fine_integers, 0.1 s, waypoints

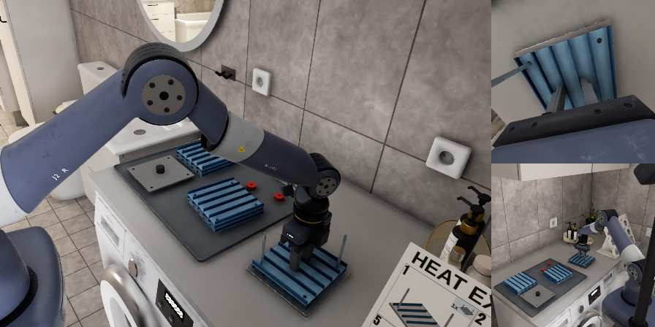R 641 -112 33, -1 0 -100, 96 29 -1, 32. Base. Camera 239 -547 618, 42 75 -51, 88 -47 5
64068,-11155,3330,-18652,-25204,38,3172,0,0,0

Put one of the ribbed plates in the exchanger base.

64039,-11162,3286,-18527,-25329,94,4772,7,-48,1
